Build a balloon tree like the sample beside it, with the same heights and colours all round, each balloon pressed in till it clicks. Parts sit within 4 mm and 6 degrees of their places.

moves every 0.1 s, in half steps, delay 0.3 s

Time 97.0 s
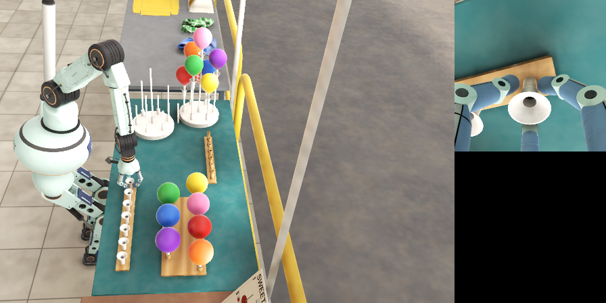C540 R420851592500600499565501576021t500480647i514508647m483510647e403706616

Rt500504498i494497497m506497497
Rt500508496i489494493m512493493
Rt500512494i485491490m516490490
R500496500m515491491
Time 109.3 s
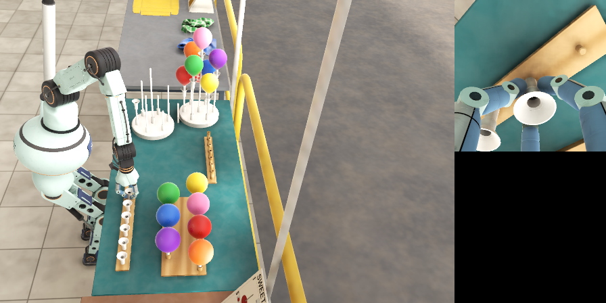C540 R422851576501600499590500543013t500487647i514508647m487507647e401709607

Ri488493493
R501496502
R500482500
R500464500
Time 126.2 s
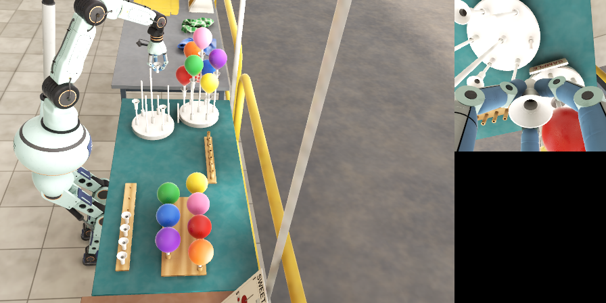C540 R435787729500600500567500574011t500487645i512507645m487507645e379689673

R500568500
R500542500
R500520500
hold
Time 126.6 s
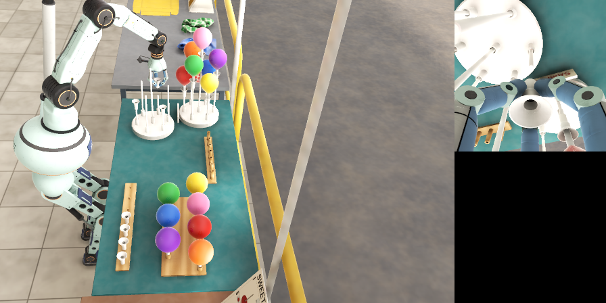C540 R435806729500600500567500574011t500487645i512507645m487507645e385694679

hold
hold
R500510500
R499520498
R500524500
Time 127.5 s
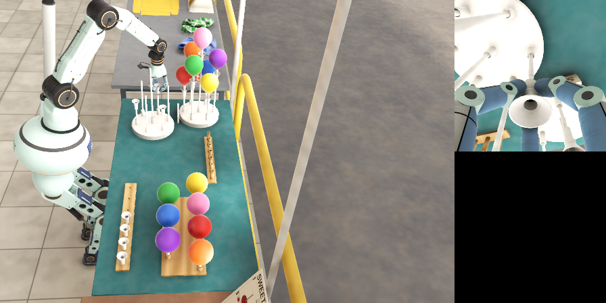C540 R435813729500600500567500574011t500487645i512507645m487507645e388696681

R500512500
R500508500
hold
hold
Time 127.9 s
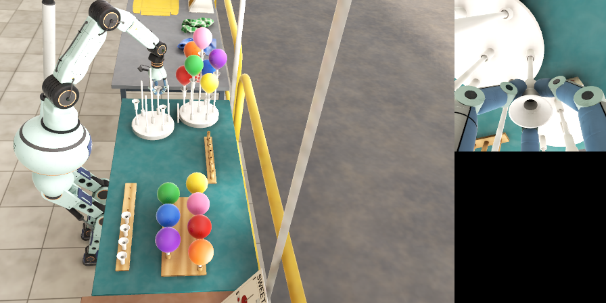C540 R435816729501600500567500574011t500487645i512507645m487507645e389697682

R499514498
R499524498
R500518500
hold
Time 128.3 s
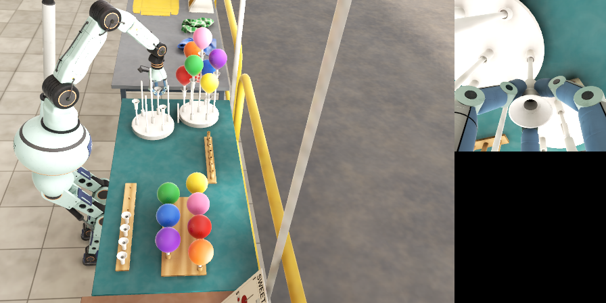C540 R435817729501600500567500574011t500487645i512507645m487507645e389698682

hold
Rt499510495i490493494m513493492
Rt500507497i492495496m510495495
Rt500502499i497498499m503498499
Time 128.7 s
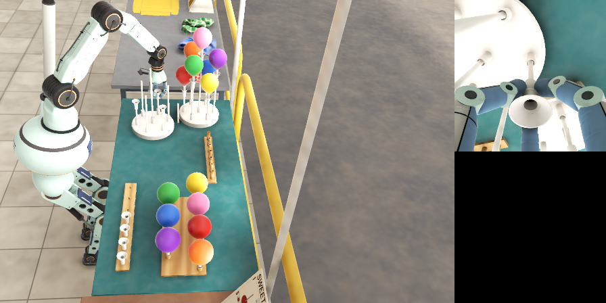C540 R435820729500600500567500574011t500487645i512507645m487507645e390699683

Rt500499500i500501500m499500500
Rt500497500i502502500m497501500
Rt500495500i504503500m496502500
Rt500482500i516509500m485509500
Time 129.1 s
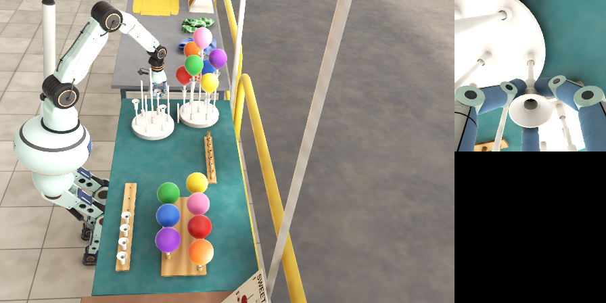C540 R435820729501600500567500574013t500486646i513507646m487507646e390699683

Rt500481501i516509501m484509501
Rt500486501m488507501
hold
hold
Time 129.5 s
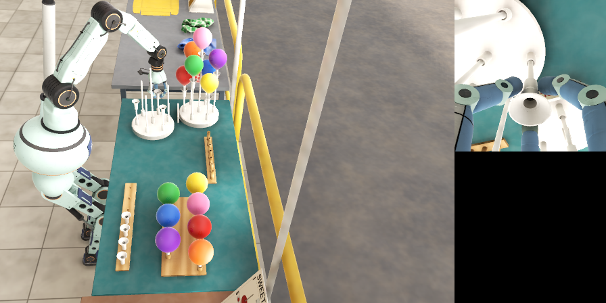C540 R435820729501600500567500574033t500475646i521512646m479512646e390699683

Rm499501500
hold
hold
R500480500
R500458500t500501500i499500500m501499500
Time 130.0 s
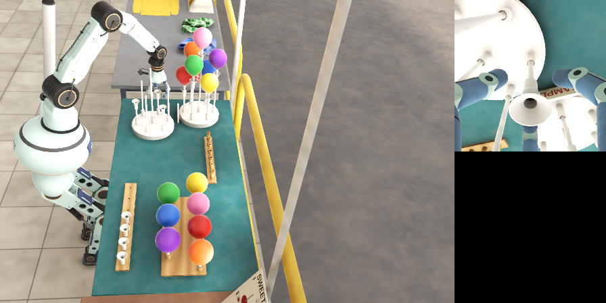C540 R435820729501600500567500574053t500465647i530517647m470517647e390699683

R498442501t500503499i497498499m504498499
R500432500t500503500i498499500m503499500
R502414499t500503499i497498499m503498499
R500400497t500499500i501500500m500500501
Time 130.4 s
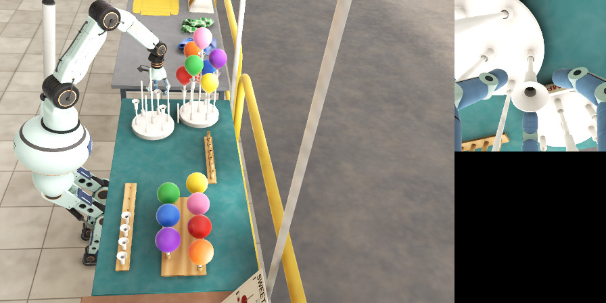C540 R435812729501600500567499574052t500466647i529517646m471517647e387696680

R499394496500502500500t500499500i500500501
R501392492t500500501m499500500
R502392487
R503392482
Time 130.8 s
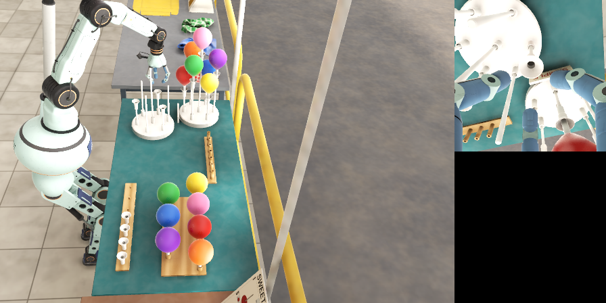C540 R435791728501600500567499574048t500468646i528516646m472516647e380689674

R503394476
R504398470i500500499
R506404461
R506414452
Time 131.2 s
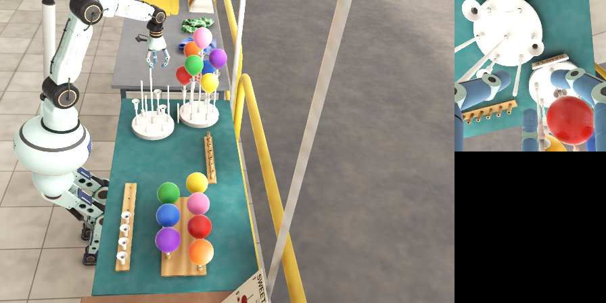C540 R436767724501600500567499574048t500468647i528516647m472516646e373684666

R507430444
R509446434
R510466426500502500500
R512486419
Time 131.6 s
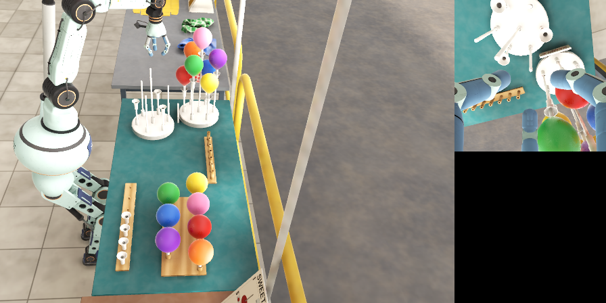C540 R437748714501600500567499574048t500468647i528516646m472516646e368681660

R512508410
R512524403497500500500
R512540403
R513550405
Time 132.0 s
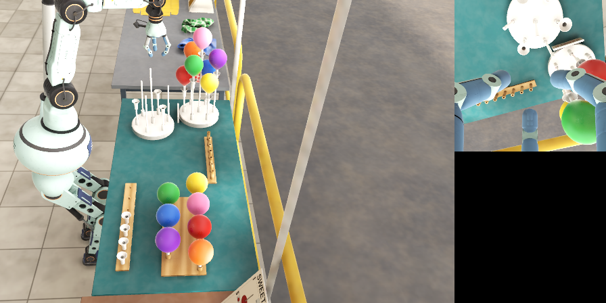C540 R439745695501600501568499573048t500468647i528516646m472516646e362679654

R510554407499502498500
R507556407
R504558407
R501558406
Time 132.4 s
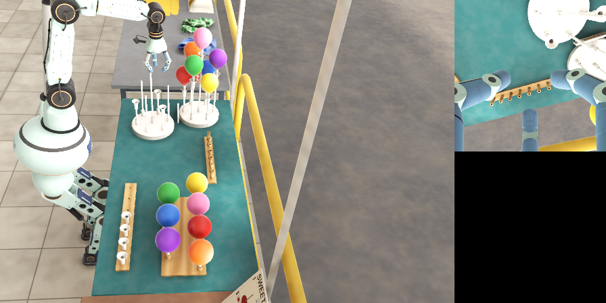C540 R442755674501600500568499573048t500468647i528516646m472516646e358678651

R500556408
R498556409
R496558406497502500500
R494558407
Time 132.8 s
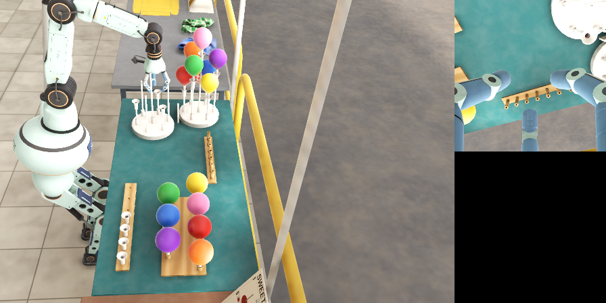C540 R442767654501600501569499573048t500468647i528516646m472516646e359678651

R493556409
R491558407
R490558408
R490556408
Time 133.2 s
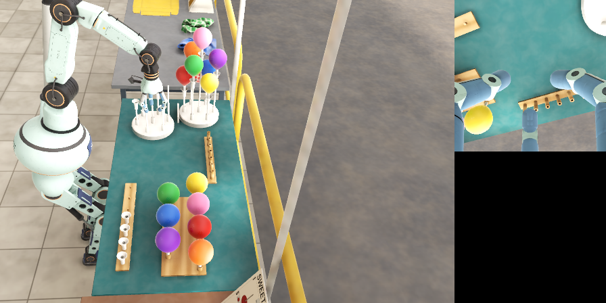C540 R441780633501600500569499572048t500468647i528516646m472516646e364679649

R489556407
R488556410
R485558410498502501500
R484558408
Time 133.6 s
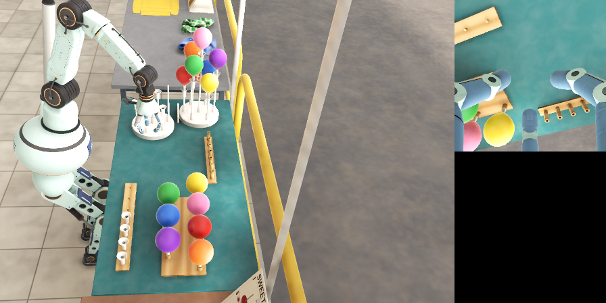C540 R438793612501600500569499572048t500468647i528516646m472516646e372682644

R484558408
R484558408
R485556410
R483556409499502498500
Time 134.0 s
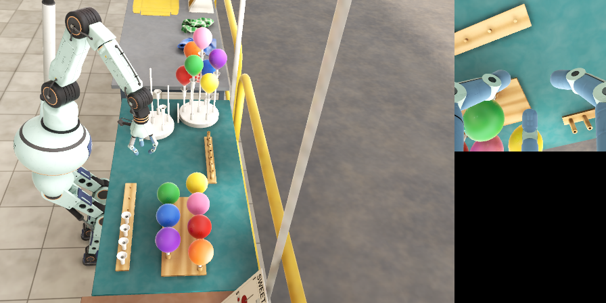C540 R435805592500600500570500572048t500468647i528516646m472516646e382687633

R483556409
R480556409
R480558409
R481556411
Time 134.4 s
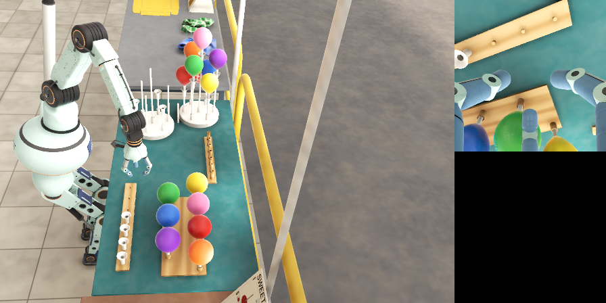C540 R431818572501600500570499571048t500468647i528516646m472516646e389695618

R482552418
R481546426
R486534444
R493522464
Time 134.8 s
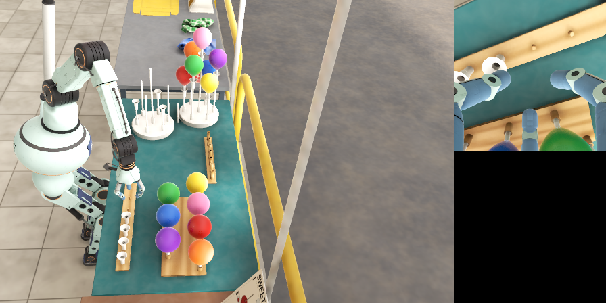C540 R426830552501600500570499571048t500468647i528516646m472516646e393705603

R497512484
hold
R500500500
hold
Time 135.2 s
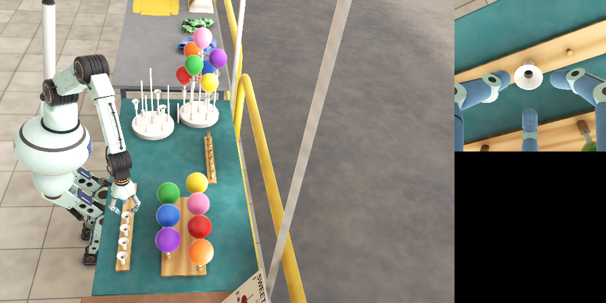C540 R424836543501600500570500571048t500468647i528516646m472516646e394711596

R500502500
R503518500
R503536500498500501500
R503550500
R503556500t500506499i496498500m504498500
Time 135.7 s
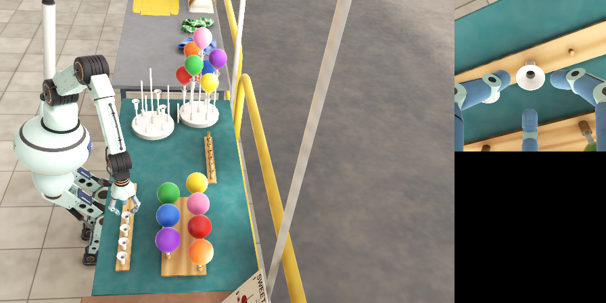C540 R424836543501600499570500571048t500468647i528516646m472516646e394712595

R502548499
R500532500t500506499
R498518501t500505500i496498500m504498500
Rm504498500
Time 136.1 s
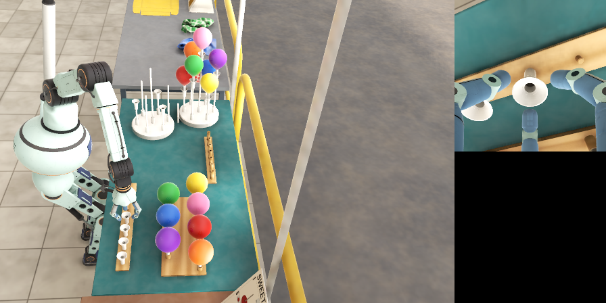C540 R425847543500600499570501571044t500471647i526515646m473515646e398719592

Rt500504500i497498500m504498500
Rt500504500i496498500m504498500
Rt500504500m504498500
Rt500504500i496498500m504498500
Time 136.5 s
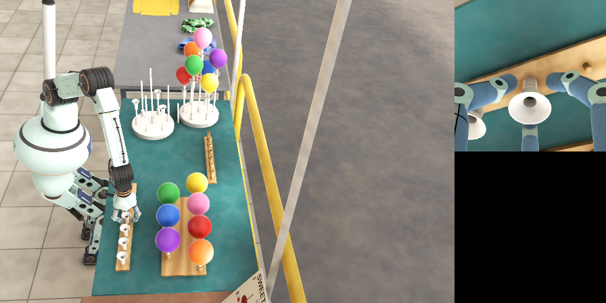C540 R425850543500600499570501571033t500477646i522513646m478513646e398720591

Rt500504500i496498500m504498500
Rt500504500i497498500m504498500
Rt500504500i496498500m504498500
Rt500504500i496498500m504498500
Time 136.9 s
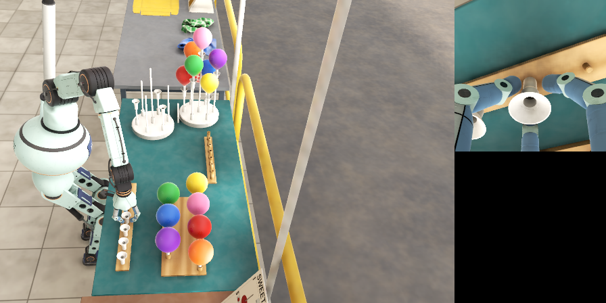C540 R425850543500600499570501571024t500482646i518511646m482510646e398720591

Rt500504500i496498500m504497500
Rt500501499i498499499m502498499
Rt500505497i493495496m508495496
Rt500510494i487492492m513493492
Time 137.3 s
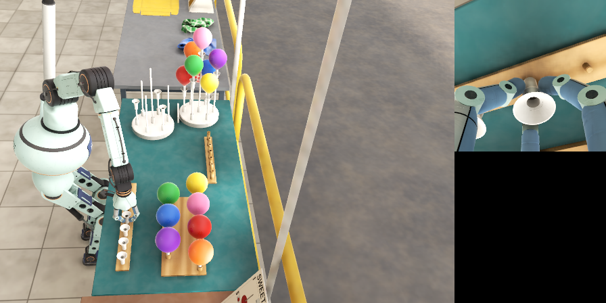C540 R425850543500600499570501571016t500486647i515509647m486509647e398720591

Rt500511494i486491491m514492491
Ri487493493m513493492
R500496500
R500480500
